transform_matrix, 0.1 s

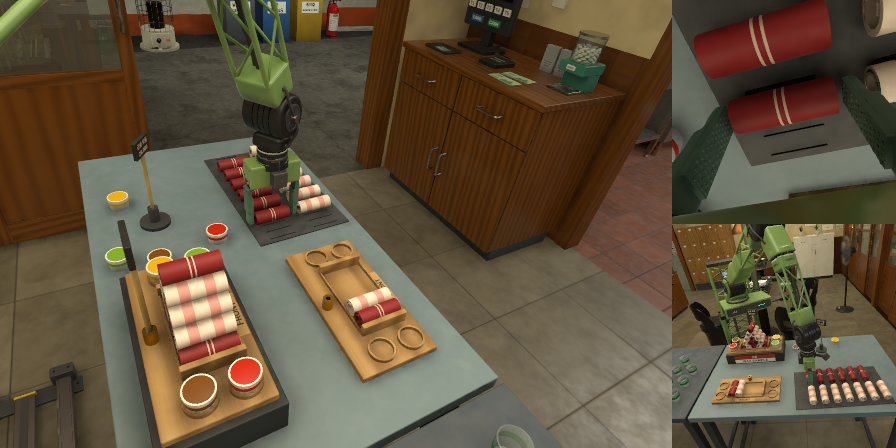R 868 98 23, 0 0 -100, 89 -45 0, 93. Base. Camera 255 -402 595, 70 38 -60, 53 -84 9
matrix: 0.455 0.890 -0.002 0.868 0.890 -0.455 0.005 0.098 0.003 -0.004 -1.000 0.023; gripper: 0.093
base: 0.000 0.000 0.000

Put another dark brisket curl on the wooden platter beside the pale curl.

gripper: 0.075
